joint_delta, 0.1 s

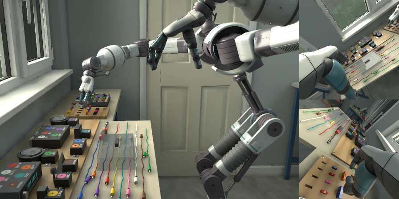R joints 115 35 -96 89 106 -45 -45, 793 4 57, 15 3 -99, 5 100 4, 15, tips 24 34 133, 26 83 135, 9 54 93. L joints 102 131 -53 128 112 -63 3, 362 582 369, 0 0 -100, -100 0 0, 119, tips 22 14 152, 30 -130 154, 6 -130 154. Torso joints 387. Base. Camera 445 1503 487, 0 -97 -25, -100 0 0

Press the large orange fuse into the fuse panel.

R488497498494496508493501t500500500i501500500m500500500 L500500498501499501500500 T501 B500500500
